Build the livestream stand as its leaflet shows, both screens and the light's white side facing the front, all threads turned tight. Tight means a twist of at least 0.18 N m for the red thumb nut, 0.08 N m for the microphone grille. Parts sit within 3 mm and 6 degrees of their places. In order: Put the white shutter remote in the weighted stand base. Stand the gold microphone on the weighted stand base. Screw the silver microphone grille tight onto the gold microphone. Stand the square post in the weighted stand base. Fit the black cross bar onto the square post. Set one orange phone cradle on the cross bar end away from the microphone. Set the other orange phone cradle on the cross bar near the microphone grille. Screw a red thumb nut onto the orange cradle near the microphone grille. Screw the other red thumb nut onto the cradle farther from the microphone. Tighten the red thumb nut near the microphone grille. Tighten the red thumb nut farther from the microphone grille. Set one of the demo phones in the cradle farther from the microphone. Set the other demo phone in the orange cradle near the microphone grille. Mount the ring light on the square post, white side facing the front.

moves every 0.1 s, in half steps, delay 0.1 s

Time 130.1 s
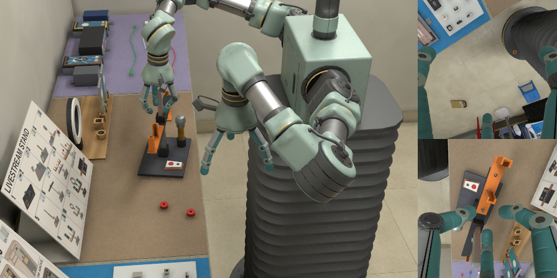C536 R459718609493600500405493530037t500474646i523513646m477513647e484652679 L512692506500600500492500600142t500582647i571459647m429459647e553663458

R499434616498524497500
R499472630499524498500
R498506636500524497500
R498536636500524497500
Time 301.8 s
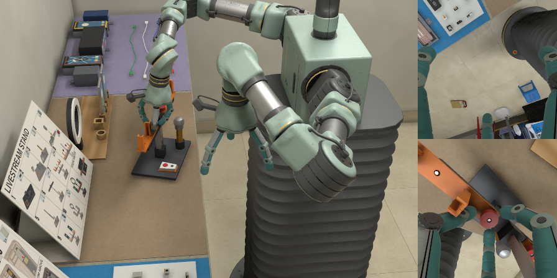C536 R454744616484599501492498600039t500474646i524515646m477516646e480670682 L512692506500600500492500600142t500582647i571459647m429459647e553663458

R498498501507478495500m500498500
Rt500499501
hold
hold
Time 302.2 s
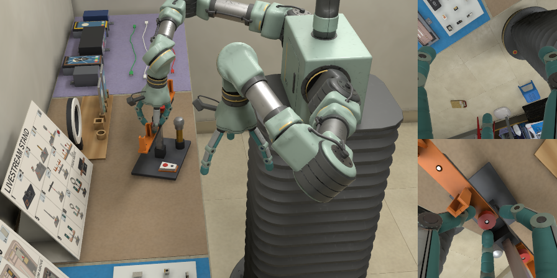C536 R454745616487599503481494598040t500473646i524514646m476514646e480668680 L512692506500600500492500600142t500582647i571459647m429459647e553663458

hold
R501496502503488498500
R500496500507476495500
R500498500510464493500
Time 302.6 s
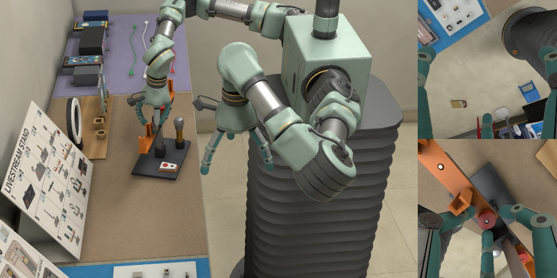C536 R454744616487599504476493597040t500472647i524514646m476514646e480668680 L512692507500600500492500600142t500582647i571459647m429459647e553663458

R500498500510460490500
R501498502510458490500
R501498502509458489500
R502498503507470493500
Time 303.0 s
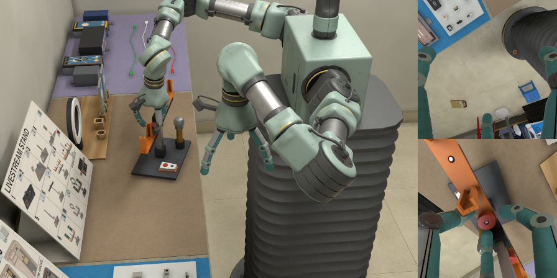C536 R454744616492599507454490588039t500472647i524514646m476513646e479666676 L512692506500600500492500600142t500582647i571459647m429459647e553663458

Rm501501501
R502498503502494499500
Rt500505500i497498501m503499501
R501498502t500511500i491494500m509495500
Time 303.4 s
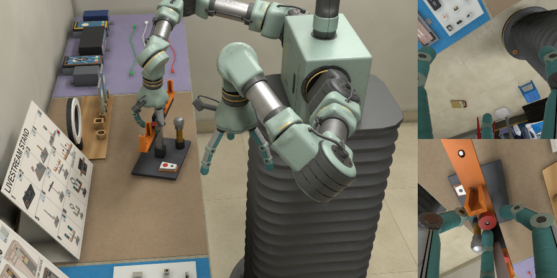C536 R454744616493599508447489584038t500473647i523513647m477513647e479665675 L512692506500600500492500600142t500582647i571459647m429459647e553663458

Rt500506498i494497498m506496497
Rt500512495i486492493m515491493
Rt500516492i480489488m520488488
Rt500516493i480488489m520489489
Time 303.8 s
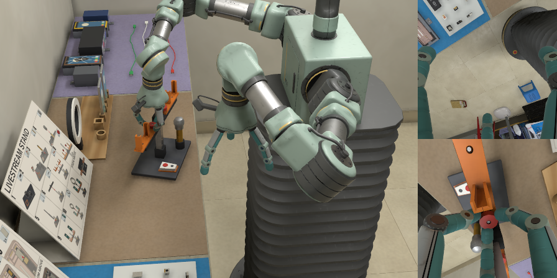C536 R453745616493599508447489584020t500483645i517509645m485508645e479665675 L512692507500600500492500600142t500582647i571459647m429459647e553663458

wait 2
Ri480490489
hold
R502498503500502500500
R502498503498514504500
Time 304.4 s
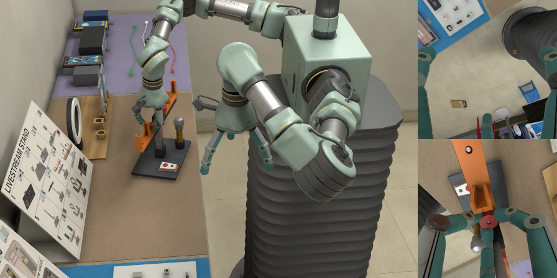C536 R453744616493599508447489584019t500483645i516509645m485508645e479665675 L512692506500600500492500600142t500582647i571459647m429459647e553663458

R504498502495526506500
R505496504491536509500
R505496504490540510500
R506496505488542511500
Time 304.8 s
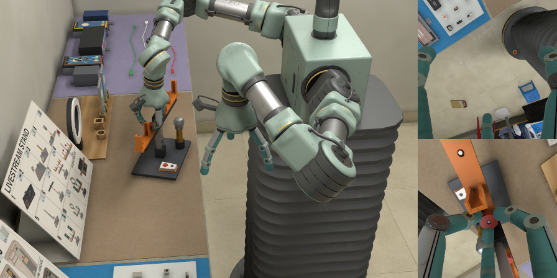C536 R454744616490599506463491592019t500484645i518507645m486510645e479666678 L512692506500600500492500600142t500582647i571459647m429459647e553663458

R505498504488542511500i477493488m518487489
R507498503488542511500
R507498503487542509500i475496487m515485489
R508496504487542509500i474498488m514483490
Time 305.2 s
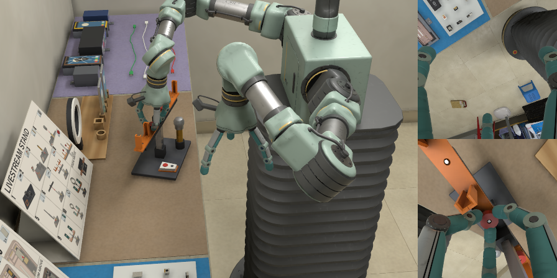C536 R454745616486599502486496599019t500484645i520505646m489512644e480669681 L512692507500600500492500600142t500582647i571459647m429459647e553663458

R508496504486542508500
R506496505486544508500t500512494i473500487m512481489
R506498505486542508500i472502487m512479489
R505498504489530505500i471503487m511477489
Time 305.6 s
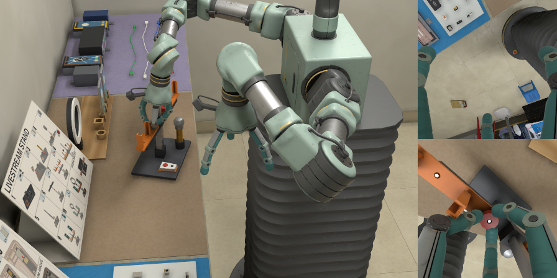C536 R454744616482598499509503600020t500485645i520504646m491514644e481671684 L512692506500600500492500600142t500582647i571459647m429459647e553663458

hold
Rt501513493m506477491
hold
Rt501514493i474495486m504478492
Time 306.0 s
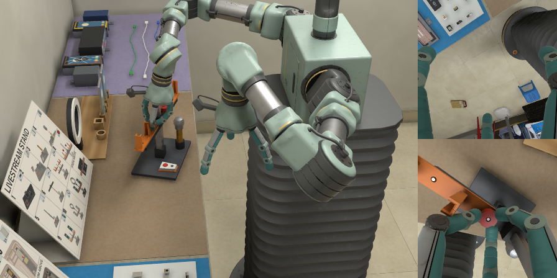C536 R454744616480598498515505599019t500482645i517510646m492511643e481672685 L512692507500600500492500600142t500582647i571459647m429459647e553663458

hold
Rt501515493i473495486m504477492
hold
Rt501508497i487496494m503488496
R503498500502498499500t500500499i499500500m501500500
R503498500502496499500t500499500i501501500m499501500
R503498500503492498500t500498500i501502500m498502500
R501498502503492498500t500497500i502503500m496501500
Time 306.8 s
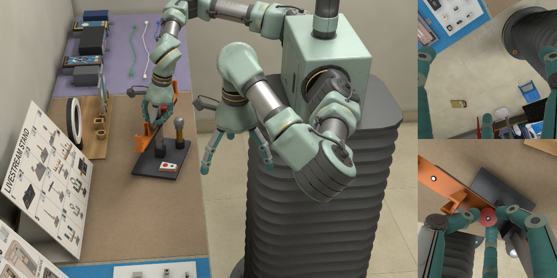C536 R455744616480598498514504599023t500480646i520510647m491513644e481672685 L512692506500600500492500600142t500582647i571459647m429459647e553663458

R501496502503490498500t500494500i504504499m491503501
R500496503505484497500t500494500m490501502
R498496501508472494500i502501500m490501502
R497498500513462494500
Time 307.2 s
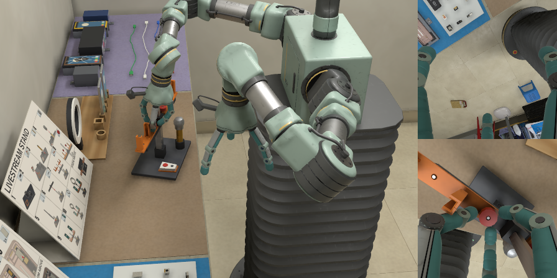C536 R455744616482598499507502600035t500474646i524514646m482514645e481670684 L512692506500600500492500600142t500582647i571459647m429459647e553663458

R496498498514456492500m496500501
R497498500511460492500
Rt500499501
Rm499500500
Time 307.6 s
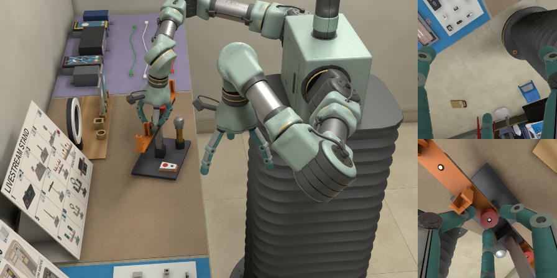C536 R454744616486599503484495599038t500473646i524514647m477514646e480668680 L512692506500600500492500600142t500582647i571459647m429459647e553663458

R502498503500496500500
hold
hold
R504482502
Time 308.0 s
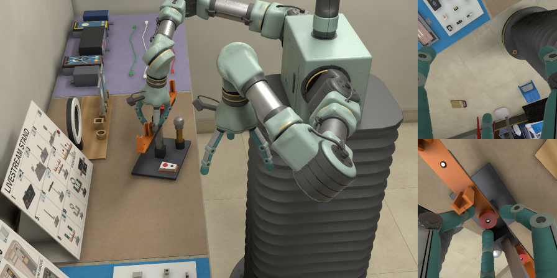C536 R454744616487599503481495598039t500472647i524514647m477514646e480668680 L512692507500600500492500600142t500582647i571459647m429459647e553663458

R504466502
R501448502
R501444502
R501456502
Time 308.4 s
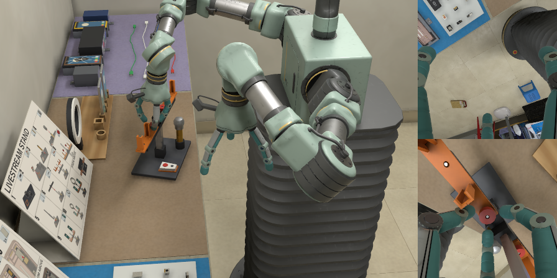C536 R454739616486599503481495598039t500472647i524514647m477514646e481664681 L512692506500600500492500600142t500582647i571459647m429459647e553663458

hold
hold
R502496503
hold
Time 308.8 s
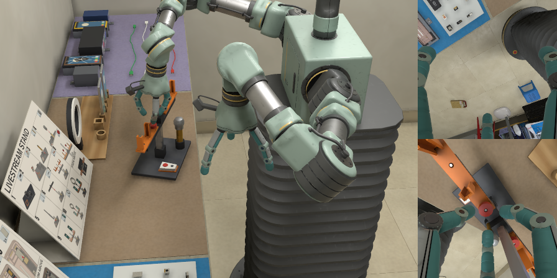C536 R454735616487599503481495598039t500472647i524514647m477514646e481662681 L512692506500600500492500600142t500582647i571459647m429459647e553663458

hold
R502480503500508500500
R501464502497516500500
R501456502494528499500
R503458500493538497500
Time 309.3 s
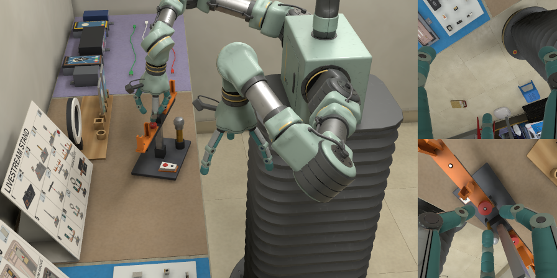C536 R454732616487599503486495599039t500472647i524514647m477514646e482660681 L512692507500600500492500600142t500582647i571459647m429459647e553663458

R502462503493546497500
R502466503493548497500
R502466503493548497500
R501466502493548497500
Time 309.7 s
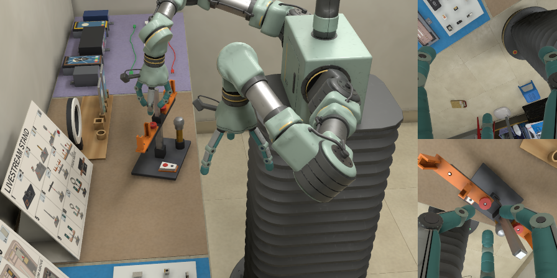C536 R454726616489599502511499599039t500472647i524514647m477514646e483658682 L512692506500600500492500600142t500582647i571459647m429459647e553663458

R501466502493550497500
R502466503493550497500
R502466503493548497500
R503468505495548496500
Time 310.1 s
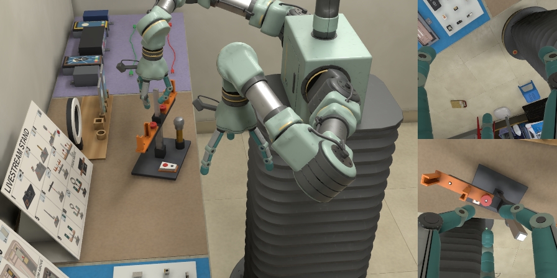C536 R454721616491600501538502593039t500472647i524514647m477514646e483657682 L512692506500600500492500600142t500582647i571459647m429459647e553663458

R502468503495548496500
R503468505495548496500
R503466505495548496500
R503466508495550496500
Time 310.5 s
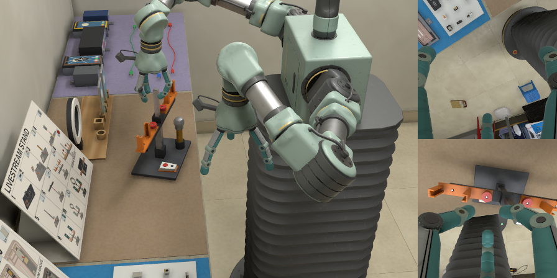C536 R454716616493600501561504579039t500472647i524514647m477514646e484655682 L512692506500600500492500600142t500582647i571459647m429459647e553663458

R503466508495550496500
R504468509495550496500
R503468510498548497500
R503470515498548497500
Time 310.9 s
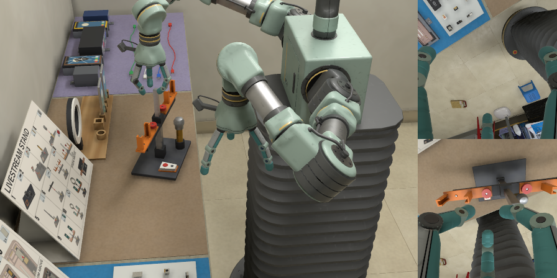C536 R454711617496600499581504558039t500472647i524514647m477514646e484654683 L512692506500600500492500600142t500582647i571459647m429459647e553663458

R504470517498548497500
R506472518497548495500
R506476523497548495500
R506480525497550495500
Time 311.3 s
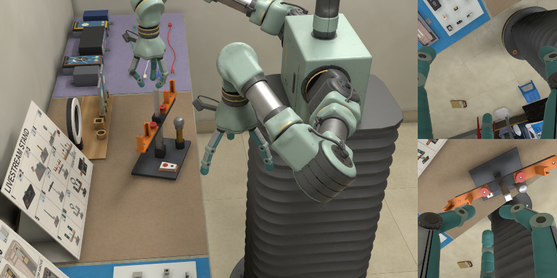C536 R454707619498600499594502534039t500472647i524514647m477514646e486652685 L512692506500600500492500600142t500582647i571459647m429459647e553663458

R508486529498550497500
R508490531498550497500
R508496531499548496500
R508502531498548494500
